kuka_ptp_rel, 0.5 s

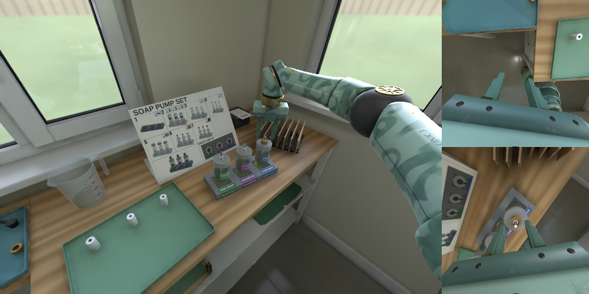R joints 104 42 -99 51 -117 106 8, 620 -420 182, 0 0 -100, -55 -83 0, 40. L joints 83 81 -62 118 138 -127 81, 401 403 227, 0 1 -100, -1 -100 -1, 46. Torso joints 284. Base. Head -24 37. Camera 168 -35 553, 73 -33 -60, -41 -91 0

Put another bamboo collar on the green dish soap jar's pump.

R: PTP_REL {A1 4.33, A2 2.06, A3 -1.88, A4 8.30, A5 0.26, A6 2.26, A7 -14.68}
